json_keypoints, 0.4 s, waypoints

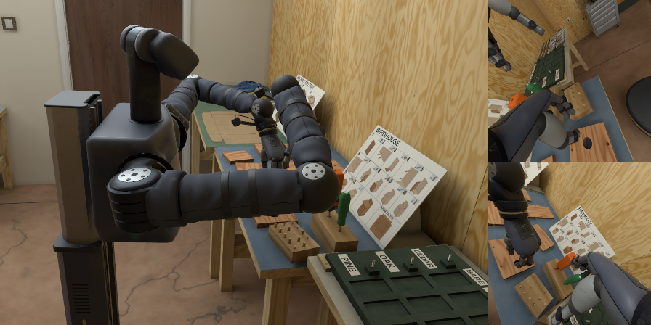R 444 102 303, 0 0 -100, 77 64 0, 96, tips 15 -12 123, 21 106 124, 4 106 125, -13 107 122, -28 104 102. L 386 239 166, -1 0 -100, -42 91 0, 27, tips 15 -25 124, 24 -67 125, 6 -67 125, -10 -40 66, -22 -39 60. Base. Camera 209 -950 723, 7 92 -39, 100 -5 6
{"right": {"points": [444.0, 102.1, 423.0, 399.8, 64.3, 303.1, 488.5, 138.9, 302.8], "thumb": [15.0, -12.1, 123.1], "index": [21.1, 105.7, 124.2], "middle": [4.0, 106.4, 125.3], "ring": [-12.5, 106.8, 121.6], "little": [-28.2, 104.4, 102.2]}, "left": {"points": [387.4, 238.4, 285.9, 376.2, 259.9, 166.0, 396.3, 217.1, 165.7], "thumb": [15.1, -24.8, 124.5], "index": [23.8, -66.9, 125.5], "middle": [5.8, -67.2, 125.5], "ring": [-10.2, -40.2, 65.9], "little": [-21.6, -39.1, 60.1]}, "base": [0.0, 0.0, 0.000]}

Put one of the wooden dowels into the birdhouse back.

{"right": {"points": [444.4, 101.7, 423.1, 400.1, 63.9, 303.2, 488.8, 138.6, 302.9], "thumb": [14.9, -12.0, 123.1], "index": [21.1, 105.6, 124.3], "middle": [3.9, 106.3, 125.3], "ring": [-12.6, 106.7, 121.6], "little": [-28.2, 104.3, 102.2]}, "left": {"points": [402.8, 176.1, 217.7, 398.8, 191.8, 97.7, 406.2, 159.9, 97.7], "thumb": [16.1, -37.4, 121.5], "index": [22.8, -59.3, 123.4], "middle": [5.8, -60.5, 123.5], "ring": [-10.2, -40.2, 63.9], "little": [-20.6, -39.1, 58.1]}}
